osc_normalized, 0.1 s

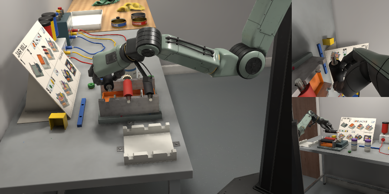R 506 -430 149, -43 -61 -67, 81 -59 1, 25, tips 20 34 148, 32 79 150, 7 77 150, -14 52 68. Base. Camera 1210 491 646, -62 -65 -45, -70 71 -5

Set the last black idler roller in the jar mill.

[-0.023, -0.050, -0.047, 0.049, 0.020, -0.037, 0.82, 0.000, 0.000, 0.000, 0.000, 0.000, 0.000, 0.000, 0.000, 0.000, 0.000, 0.000, 0.000, 0.000, 0.000, 0.000]
